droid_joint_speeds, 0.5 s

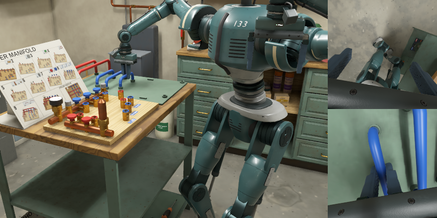R joints 57 118 -89 100 101 -59 -51, 179 -624 919, 0 0 -100, 51 -86 0, 14. L joints 128 78 -87 129 -57 115 -86, 270 309 1186, 0 1 -100, 58 -82 0, 110. Torso joints 431. Base. Camera 968 781 1399, -55 -74 -39, -81 59 0

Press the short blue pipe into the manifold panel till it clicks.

[0.01, 0.18, 0.40, 0.11, 0.09, -0.40, -0.24, 0.93, 0.00, 0.00, 0.00, 0.00, 0.00, 0.00, 0.00, 0.00, 0.000, 0.000, 0.000, 0.000]
